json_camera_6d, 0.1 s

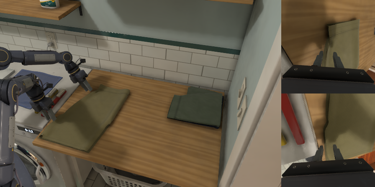R -463 126 1236, 26 81 53, 89 2 -45, 33. L -309 -27 1415, 49 76 43, 68 -2 -73, 33. Base. Camera 927, -1 -77 -64
{"right": {"position": [-0.463, 0.126, 1.236], "rotation": [0.376, -0.592, 0.713, 0.890, 0.017, -0.455], "gripper": 0.033}, "left": {"position": [-0.309, -0.027, 1.415], "rotation": [0.547, -0.647, 0.531, 0.681, -0.023, -0.732], "gripper": 0.033}, "base": [0.000, 0.000, 0.000]}

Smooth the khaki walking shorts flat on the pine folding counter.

{"right": {"position": [-0.460, 0.120, 1.223], "rotation": [0.376, -0.593, 0.712, 0.903, 0.062, -0.425], "gripper": 0.035}, "left": {"position": [-0.314, -0.038, 1.407], "rotation": [0.528, -0.661, 0.533, 0.705, -0.009, -0.709], "gripper": 0.035}, "base": [0.000, 0.000, 0.000]}
